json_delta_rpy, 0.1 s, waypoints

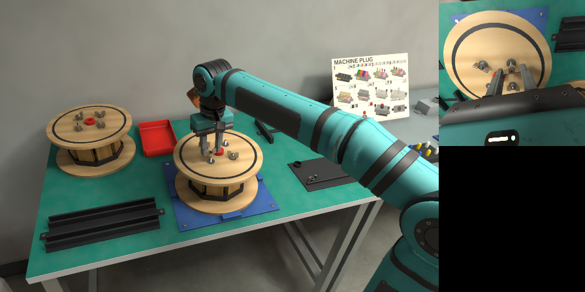R 596 39 186, 0 0 -100, 19 98 0, 35. Camera 38 474 728, 61 -51 -60, -61 -79 5

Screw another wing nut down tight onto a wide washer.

{"arm": {"position": {"x": -1.0, "y": -0.9, "z": -4.2}, "rotation": {"roll": -0.2, "pitch": 0.2, "yaw": -0.5}, "grip": 0.23}}
